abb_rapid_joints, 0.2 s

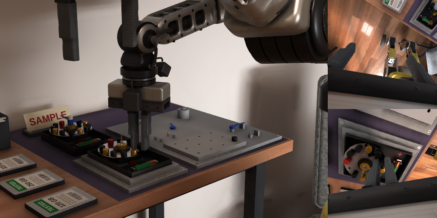R joints 87 7 -100 86 -92 79 154, 419 34 902, 0 0 -100, -96 -27 0, 11. L joints -8 122 33 125 -51 89 -134, 298 271 1142, 0 0 -100, 0 -100 0, 110. Torso joints 429. Base. Camera -190 824 1266, 55 -79 -28, -82 -57 -1
T_ROB_R: MoveAbsJ [87.1,7.4,-100.0,86.3,-92.3,79.3,154.0], vmax, fine, tool0;
T_ROB_R: g_MoveTo 10.8;
T_ROB_L: MoveAbsJ [-7.6,121.7,32.6,125.5,-51.3,88.6,-133.6], vmax, fine, tool0;
T_ROB_L: g_MoveTo 110.0;
Set_torso [429.1];
Set_base [0.0,0.0,0.0];

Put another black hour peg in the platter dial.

T_ROB_R: MoveAbsJ [86.8,7.3,-100.2,86.2,-92.6,79.1,154.0], vmax, fine, tool0;
T_ROB_R: g_MoveTo 8.0;
Set_base [-0.1,0.1,0.0];
